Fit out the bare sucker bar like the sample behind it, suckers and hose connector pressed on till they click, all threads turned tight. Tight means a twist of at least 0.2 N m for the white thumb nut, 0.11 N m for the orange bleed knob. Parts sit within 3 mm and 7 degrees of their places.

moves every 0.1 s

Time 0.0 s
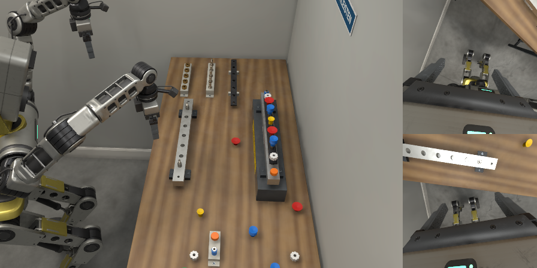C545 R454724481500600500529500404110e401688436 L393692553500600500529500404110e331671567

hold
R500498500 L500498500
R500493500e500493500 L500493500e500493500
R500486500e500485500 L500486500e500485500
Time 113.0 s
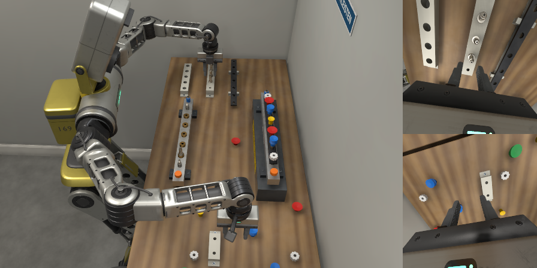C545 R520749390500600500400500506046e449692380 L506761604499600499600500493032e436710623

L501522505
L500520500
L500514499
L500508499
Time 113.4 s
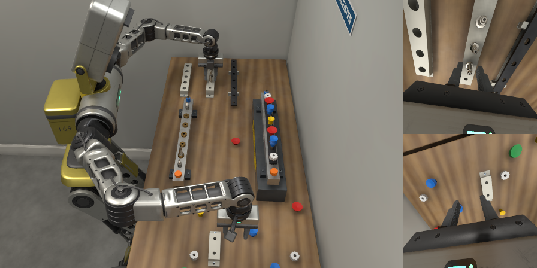C545 R520749390500600500400500506046e449692380 L506769605500600500600500493032e436713623

hold
hold
hold
L500500500500499500468
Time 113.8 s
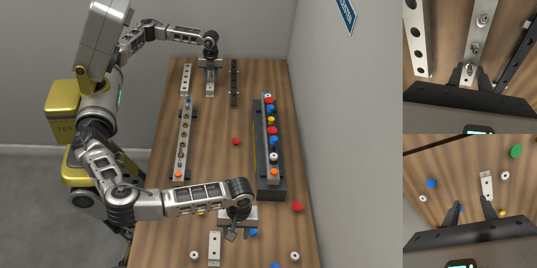C545 R520749390500600500400500506046e449692380 L506769605500600500600500493027e436713623

hold
L500500500500500500500
hold
hold
hold
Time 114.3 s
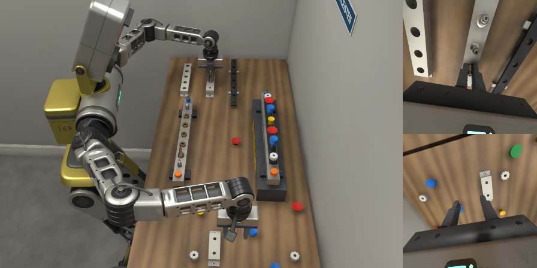C545 R520749390500600500400500506046e449692380 L506769605500600500600500494010e436713623

L500484500
L500469498
L497470490
L494481479
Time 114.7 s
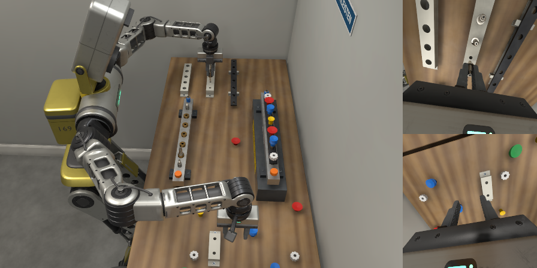C545 R520749390500600500400500506046e449692380 L505759602500600500600500494010e436711623

L491490465
L488494454
L487496449
L486497448
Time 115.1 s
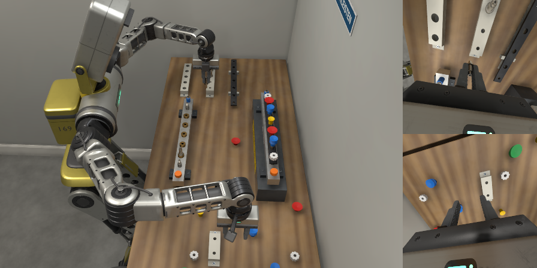C545 R520749390500600500400500506046e449692380 L500757583500600500600500494010e439710622

L486497448e515498493
L486497448
L486497448
L486497449
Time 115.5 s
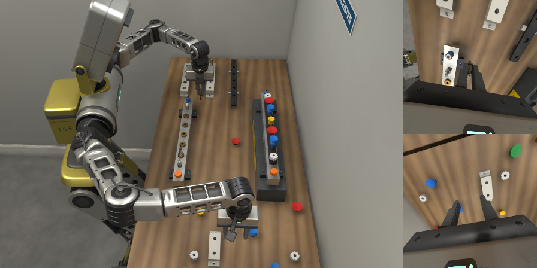C545 R520749390500600500400500506046e449692380 L494756561500600500600500494010e447710617

L486497449
L486497448
L486497448
L486497448
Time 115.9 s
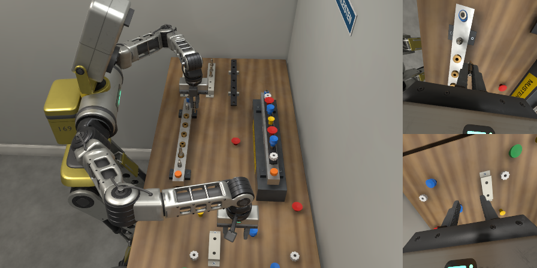C545 R520749390500600500400500506046e449692380 L488754539500600500600500494010e460711607

L486497449e530496465
L486497449
L486497448
L486498448
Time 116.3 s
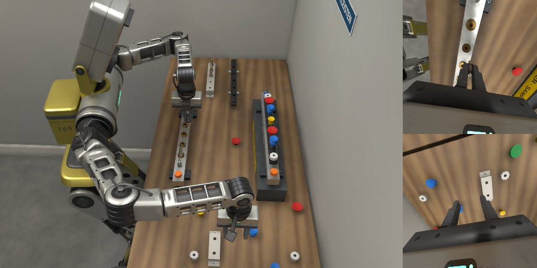C545 R520749390500600500400500506046e449692380 L481753517500600500600500494010e472710590

L487499451
L488501456
L491504469
L495507482
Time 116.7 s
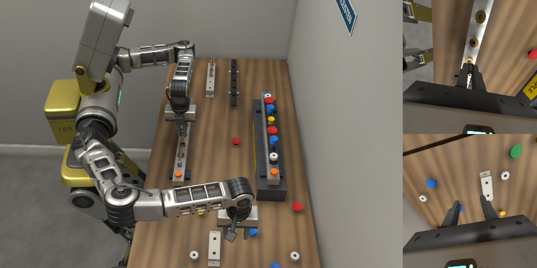C545 R520749390500600500400500506046e449692380 L477754501500600500600500494010e479709572

hold
L500502498
hold
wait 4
L500502501
